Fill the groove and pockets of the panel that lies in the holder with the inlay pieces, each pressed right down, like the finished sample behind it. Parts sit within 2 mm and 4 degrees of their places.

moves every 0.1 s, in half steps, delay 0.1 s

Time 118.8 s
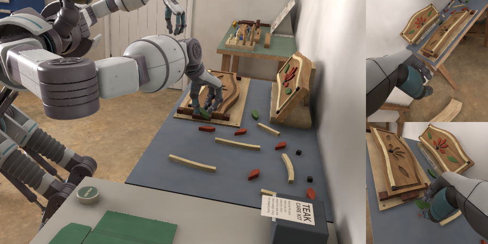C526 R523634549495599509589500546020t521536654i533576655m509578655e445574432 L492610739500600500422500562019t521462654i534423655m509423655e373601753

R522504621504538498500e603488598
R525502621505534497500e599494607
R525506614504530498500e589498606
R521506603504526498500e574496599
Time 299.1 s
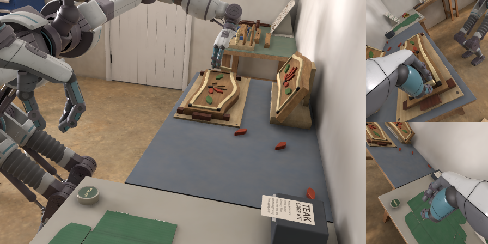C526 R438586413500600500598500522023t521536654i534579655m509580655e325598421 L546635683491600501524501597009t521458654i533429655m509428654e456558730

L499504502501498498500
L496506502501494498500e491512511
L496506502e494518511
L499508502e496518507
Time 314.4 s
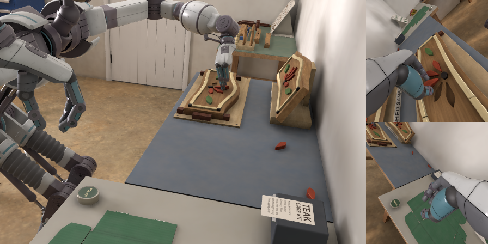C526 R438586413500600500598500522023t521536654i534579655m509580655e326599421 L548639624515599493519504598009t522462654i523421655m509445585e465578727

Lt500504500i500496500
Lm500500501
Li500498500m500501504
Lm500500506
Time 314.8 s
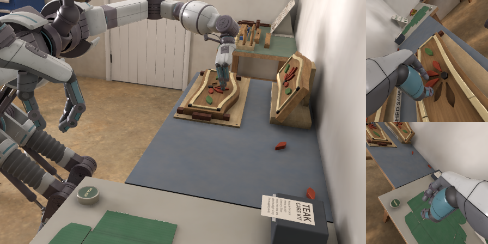C526 R438586413500600500598500522023t521536654i534579655m509580655e326599421 L548639624515599493519504598014t522466654i523418655m509445585e465578727

L500494500m500500506
L498480499m500500503
L499478514m500500502
L500490538m500500502e484496513
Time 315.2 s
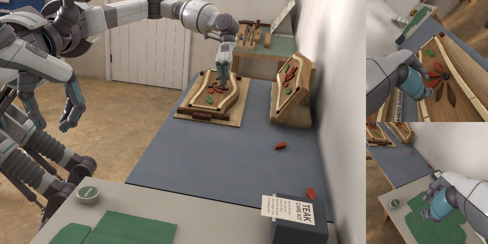C526 R438586413500600500598500522023t521536654i534579655m509580655e326599421 L548636624515599493519504598014t522466654i523418655m509446591e465578727

L499506543
L499516523
L501518506
L501510498
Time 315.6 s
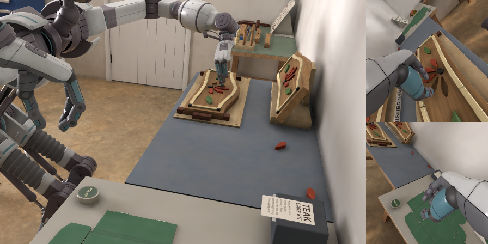C526 R437586413500600500598500522023t521536654i534579655m509580655e326599421 L548637631515599493519504598014t522466654i523418655m509446593e462578730

Li499500500
hold
hold
L504494498t500502499i499496500
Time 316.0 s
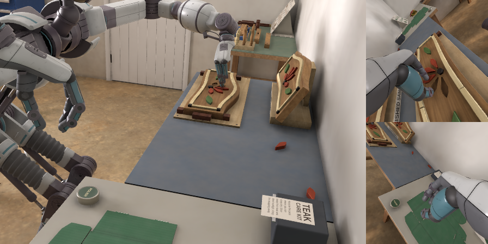C526 R437586413500600500598500522023t521536654i534579655m509580655e326599421 L548638631515599493519504598013t522466654i523419655m509446593e462579730

L507482488
L517476457502492501500
L529478423502486501500t500501500i500499500e548474457
L537486398502480504500e560468443
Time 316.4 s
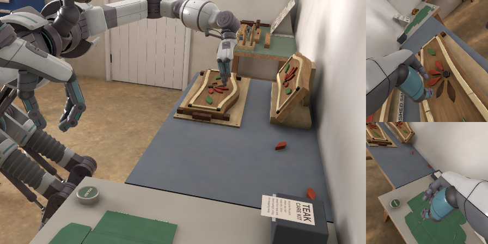C526 R438586413500600500598500522023t521536654i534579655m509580655e326599421 L550634625514599494515504599017t521468653i523415655m509446593e465577728

L542494389502476504500i500501500e563472436
L543500388500472503500e564476428
L543498388500470503500e558468426
L541498387500468503500e556462419
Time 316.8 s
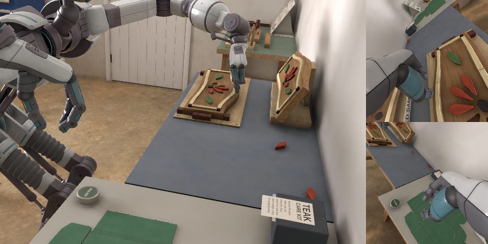C526 R438586413500600500598500522023t521536654i534579655m509580655e326599421 L559633601511599498496502600017t521468653i523416655m509446593e478571713

L541498387500468503500e554462412
Re500500500 L541500387497468503500e550466411
L543500388497466503500e546460403
L543496388497466503500e542456395
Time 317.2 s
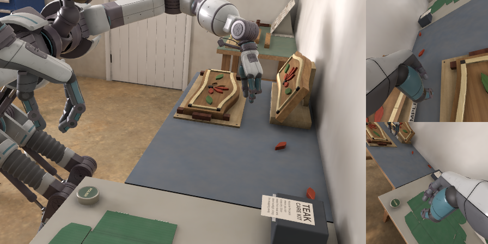C526 R438586413500600500598500522023t521536654i534579655m509580655e326599421 L568633577507600501472501596017t521468653i523416655m509446593e491564694

L540502388497466503500
L543498388499468502500
L543500388499468502500e528470381
L543500388497470503500e522472376
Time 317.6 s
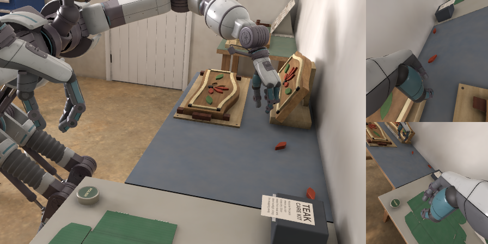C526 R438586413500600500598500522023t521536654i534579655m509580655e326599421 L577633553502600501450500586017t521468653i523416655m509446593e500556670

L542500389497474500500
L540510398497476500500
L535520413497480500500e513512396
L523526444498488499500
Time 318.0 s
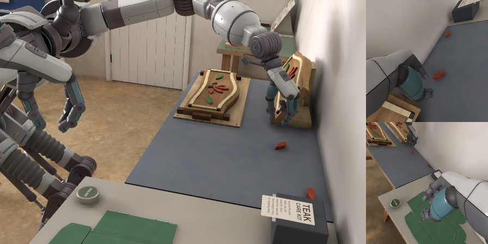C526 R437586413500600500598500522023t521536654i534579655m509580655e326599421 L586634530499600500434499575017t521468653i523416655m509446593e504555644

L510528475
L504518495500498497500
hold
L500500500
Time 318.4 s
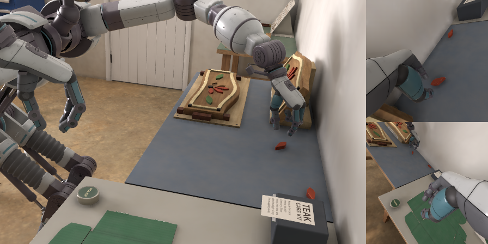C526 R438586413500600500598500522023t521536654i534579655m509580655e325598421 L588639525499600500431500572017t521468653i523416655m509446593e506557634

hold
hold
hold
L501514483
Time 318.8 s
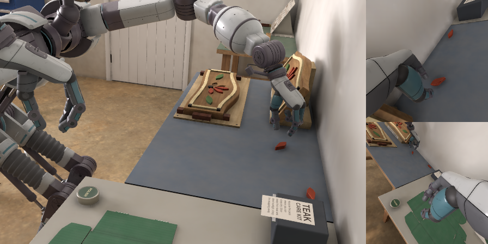C526 R438586413500600500598500522023t521536654i534579655m509580655e325598421 L588639524500600500431500572017t521468653i523416655m509446593e506557634

L499528466t500499500i500501500
L499540470
L501538486t500496499i500504499m500500497
L500532497t500498500i500501500m499500500e504528501
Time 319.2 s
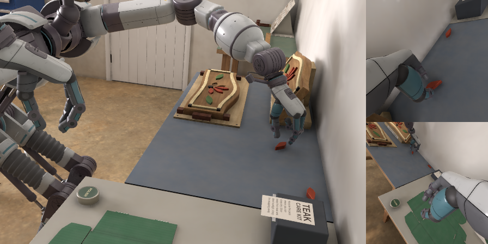C526 R438586413500600500598500522023t521536654i534579655m509580655e325598421 L588645519499600500431500573016t521468653i523417655m509446593e506561630

L500524503i500502500m500500499e506526505
L500516503t500498500i500503500m500500497e505518504
Lt500502500i500499500m500500501
Lt500498500i500502500m500500501
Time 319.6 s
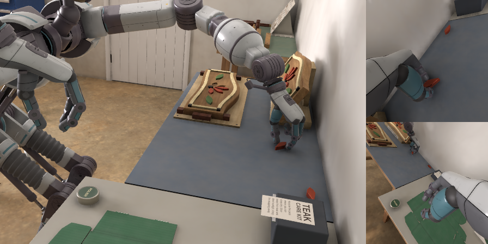C526 R438586413500600500598500522023t521536654i534579655m509580655e326599421 L588649519500600500431500572012t522465653i523420654m509446590e507566630

Lt500500501i500500501m500500503
Lt500497501i500503501
Lt500496500i501504500
Lt500494500i501506500
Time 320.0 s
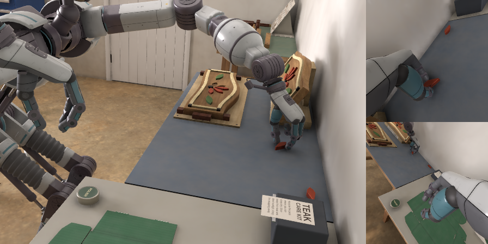C526 R438586413500600500598500522023t521536654i534579655m509580655e325598421 L588649519500600499431500572011t522464654i523421655m509446593e507566630

Lt500494500i501507500
Lt500499500i500502500
Lt500497499i500505498m500500498
Lt500496498i501505497m500501496
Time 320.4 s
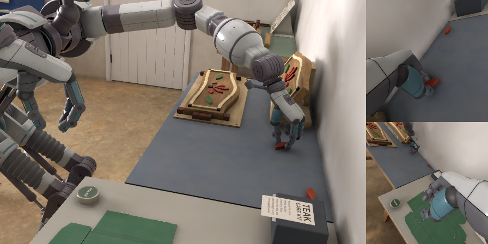C526 R437586413500600500598500522023t521536654i534579655m509580655e325598421 L588649519500600499431500572007t521462654i523423656m509446593e507566630

Lt500493498i501508498
L500502500m500500496
L500500500m500500496
L500500500m500500496
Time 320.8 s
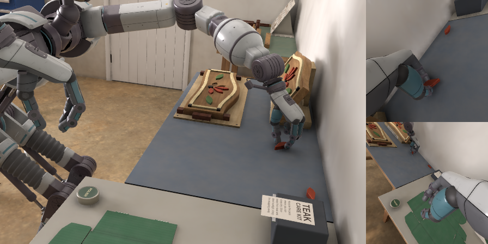C526 R438586413500600500598500522023t521536654i534579655m509580655e325598421 L588649519500600500431500572006t521461653i524424655m509446588e507566630

hold
Lt501494499i501506499m500499497
Li501505499m500499499
L500500500
L500494500m500500501
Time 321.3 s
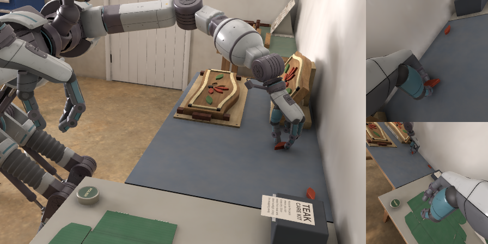C526 R438586413500600500598500522023t521536654i534579655m509580655e325598421 L588649519500600500431500572006t521461653i524424656m509446584e507566630

L500488500
L500476500
L499466502
L493444512e493466518
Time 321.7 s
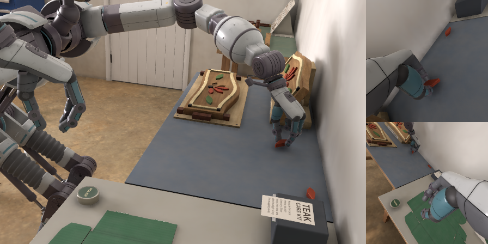C526 R438586413500600500598500522023t521536654i534579655m509580655e325598421 L588645519500600500431500572006t521461653i524424656m509446585e507565631

L483430530500502500500e488450540
L465442562501504498500e484444573
L449470590501506498500e482452601
L443488604501506498500e476460615
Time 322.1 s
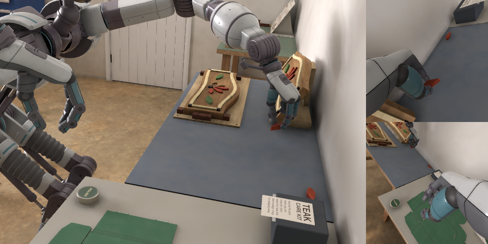C526 R438586413500600501598500522023t521536654i534579655m509580655e326599421 L582634529501600500433501574006t521461653i524424656m509446585e505555640

L440500608504506498500e473470612
L439504605504508498500e471498624
L442502608504508498500i501506498e468510624
L447504612504508498500t502494499i501507498m500500499
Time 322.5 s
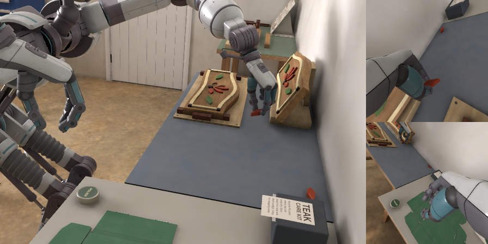C526 R438586413500600501598500522023t521536654i534579655m509580655e326599421 L570633552505600502437501577006t521461653i524424656m509446585e499549665

L450502612504508498500e458522618
L453502611504508498500e455538618
L457502615504508498500m500500499e447532612
L463502617503508500500e439524605
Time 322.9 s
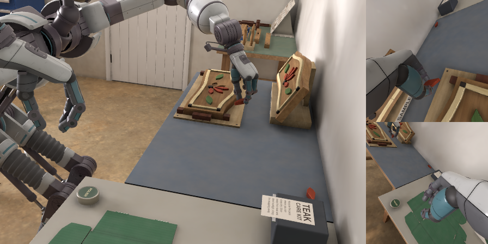C526 R438586413500600500598500522023t521536654i534579655m509580655e326599421 L559633576509600504441502581006t522461654i524424655m509446584e489553691

L466502617504508498500
L470502618504508498500e433552600
L475502619504508498500e428556597
L481504624504508498500e426542584
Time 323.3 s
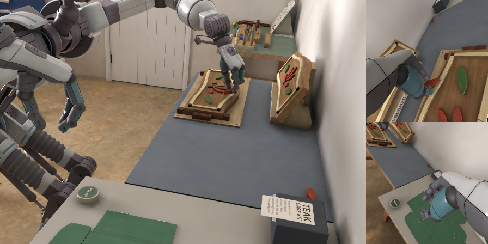C526 R437586413500600501598500522023t521536654i534579655m509580655e326599421 L552633601512599505446502584006t522461654i524424655m509446583e475560714

L483502621504506498500e425532573
L486506615503504500500e427532564
L490510600503504500500e437530552
L495510569e459520531
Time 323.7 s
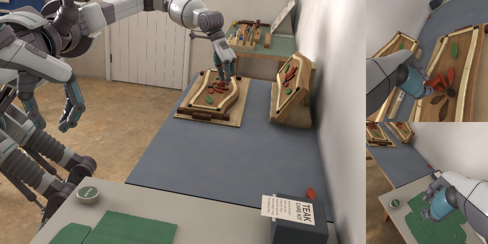C526 R437586413500600500598500522023t521536654i534579655m509580655e325599421 L549633626515599506450502587006t522461654i524424655m509446583e458569731

L497516539502502501500e476508517
L499512517e493506505
L502502504t500494499i500505499e499502502
Lm500500501
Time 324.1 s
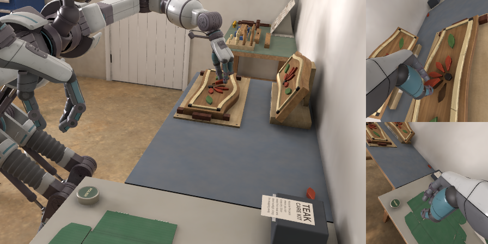C526 R438586413500600500598500522023t521536654i534579655m509580655e326599421 L549635634515599507451501587006t522461654i524424655m509446583e452572736

L499504502
hold
hold
L500508500
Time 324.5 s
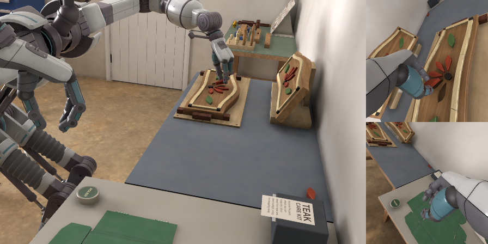C526 R438586413500600500598500522023t521536654i534579655m509580655e326599421 L548635634514599507451501587006t522461654i523424656m509446584e452572736

L500514503498500499500
L500516503
L499512502
L497506497
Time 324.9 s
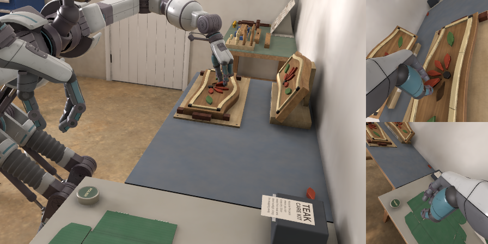C526 R438586413500600500598500522023t521536654i534579655m509580655e326599421 L548638634515599506451502587006t522461654i523424656m509446584e451573736

L495502496
L495500496
L496500499
hold
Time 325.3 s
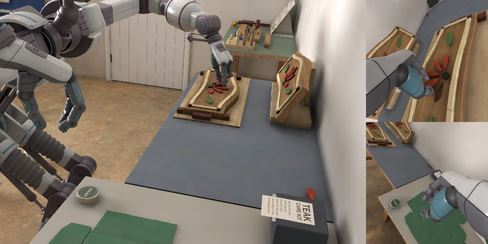C526 R438586413500600500598500522023t521536654i534579655m509580655e326599421 L547639634515599506451502587006t522461654i523424656m509446584e451573736

hold
hold
Lt500498499i501503499
Lt501500500i500501500
Lt500501500i500499500
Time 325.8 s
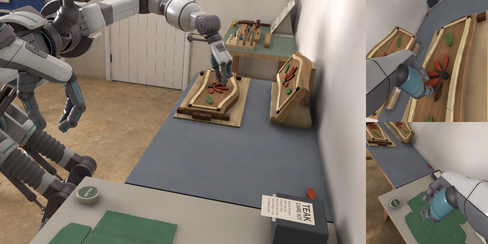C526 R438586413500600500598500522023t521536654i534579655m509580655e326599421 L547639634515599506451502587007t522461654i524423656m509446584e451573736

hold
Lt500501500i500499500
Lt500501500i500498500
Lt500505500i499495500
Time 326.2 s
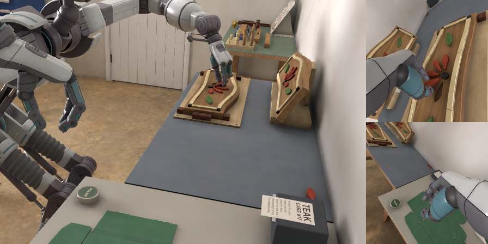C526 R438586413500600500598500522023t521536654i534579655m509580655e326599421 L547639634515599506451502587009t522463654i523422656m509445584e451573736

Li499495499m500500503
Lt499503499m500499504
Li500499499m500498504
Lm500500503
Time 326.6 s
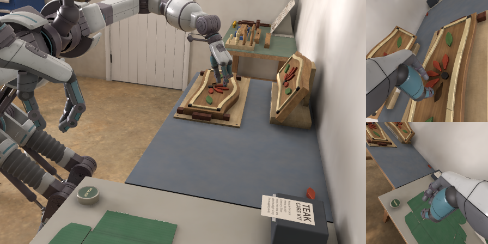C526 R438586413500600500598500522023t521536654i534579655m509580655e326599421 L547639634515599506451502587015t522467654i523417655m509445587e451573736

Lt500499500i500501500m500500503
L500494500
L500482500m500500502
L490480510m500500502
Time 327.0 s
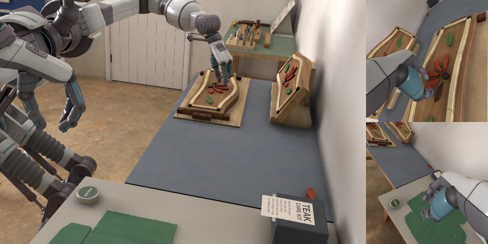C526 R438586413500600500598500522023t521536654i534579655m509580655e326599421 L547638634515599506451502587014t521466653i523418655m509445590e451573736

L474490528
L471506533m500501502
L483516517
L497518503
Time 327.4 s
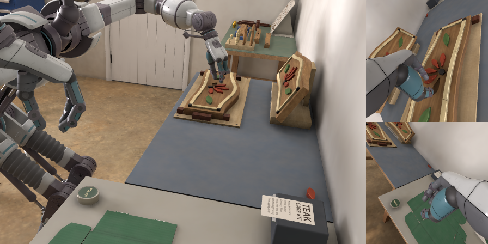C526 R437586413500600500598500522023t521536654i534579655m509580655e326599421 L543636639515599506451502587014t521466653i523418655m509446593e445575740

hold
hold
hold
Li500498500
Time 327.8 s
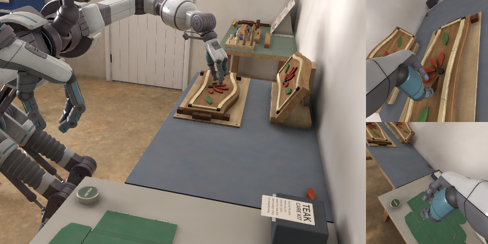C526 R438586413500600500598500522023t521536654i534579655m509580655e326599421 L543638638515599506451502587013t521466653i523419655m509446593e445576740

Rt505502500i500506500m500501500
Rt535517496i502526501m501515504
Rt558540481i504568488m501553504 Li500498501
Rt558560461i503582472m499588487
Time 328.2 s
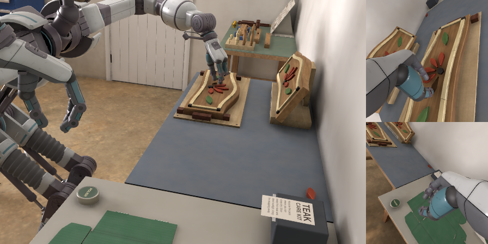C526 R438586413500600500598500522027t541544653i535595656m509588657e326599421 L543638638515599506451502587013t521466653i523419654m509446593e445576740

Rt527570447i501564470m497584475
Rt496558452m496558468 Li500497501
Rt490532472i500511490 Li499497501
Rt493510492i500502498m499508492
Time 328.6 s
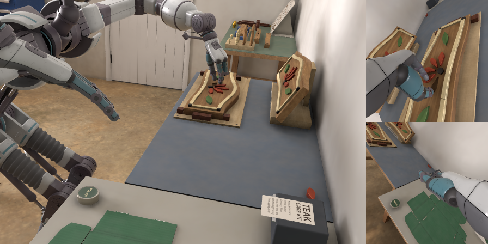C526 R438586413500600500598500522036t583620597i537671627m507682633e326599421 L543637639515599506451502587013t521466653i523419655m509446593e445576740

Rt496496507i501492507m500477515
Rt490485518i502478518m500407524
Rt479478521i503472520m501369480
Rt470477516i503478514m501393438
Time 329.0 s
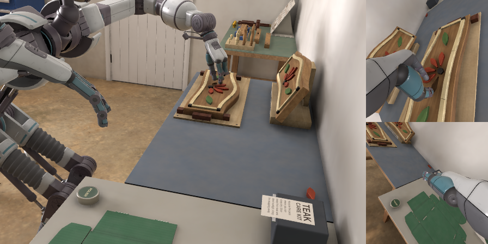C526 R437586413500600500598500522007t572616606i539659637m506629655e326599421 L543637639515599506451502587013t521466653i523419655m509446593e445576740

Rt476485508i502487507m501450433 Li499496500
Rt485493502i500491504
Rt495497502
Rt499498500m500501493 Li499496500
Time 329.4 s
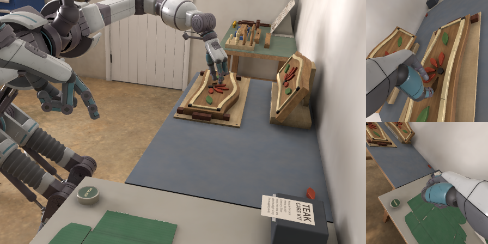C526 R437586413500600500598500522000t544598617i541639648m507549586e326599421 L543638639515599506451502587013t521466653i523419655m509446593e445576740

R509504502 L502500501e501494498
R522508505 L500486503e497488500
R546516510 L491472521500498500500i500499501
R575526515500502500500 L474462551499494502500i500503500
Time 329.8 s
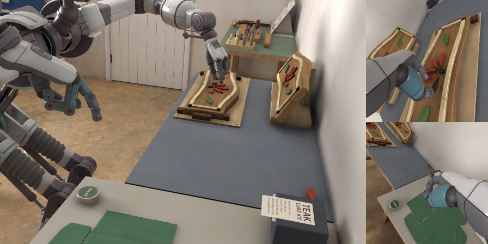C526 R441587414500600500598500522000t544596617i540637649m507550580e326598421 L543636639515599506451502587015t521466653i523415655m509446593e445575740

R597534523500504500500e552480478 L460464581499492504500
R611538526498504499500e562480475 L453470596499492504500
R616540526498504499500e569476476 L450476602499490504500
R619542525498504499500e574476476 L449476603498488506500i500501500
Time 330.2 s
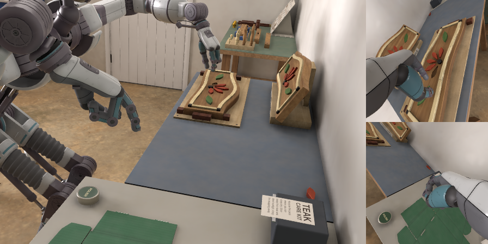C526 R462595419499600500598501520000t544596617i540637649m507550580e337594416 L534628657513599506446502584013t521466653i523418655m509446593e430580747

R619542525498506499500 L449476603498488506500
R618542527500506497500 L449476603498488506500
R618542527498506496500 L449478603498486506500e418532515
R617542524497506497500 L451478604498486509500e420526512
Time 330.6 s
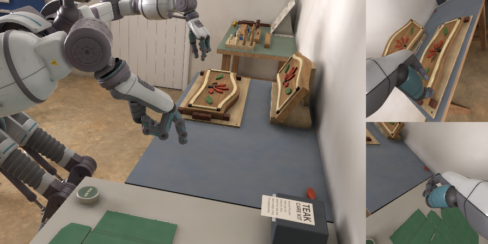C526 R488604424499600501599501516000t544596617i540637649m507550580e355588411 L522623679510599505439502579013t521466653i523419655m509446593e409589753

R618542527498506499500 L448476605498486509500
R619542525500506497500 L448478605498486506500
R619542525498506496500 L451476604498486506500e432516501
R618542527498506496500 L449476603498488506500
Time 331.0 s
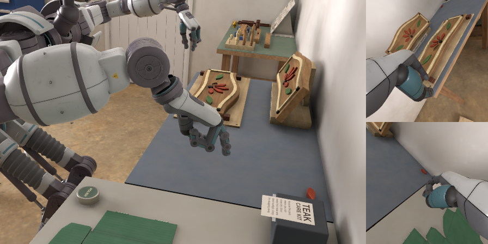C526 R513613430499600501599501512000t544596617i540637649m507550580e376585410 L511618701506600503431502572013t521466653i523419655m509446593e392595754

R618542527e603492510 L448476605498488506500
R619542525498506499500e604492515 L448476605498488506500
R619540525497506497500e604494521 L452476600498490506500
R618542527497506497500e605500527 L455480595499492504500
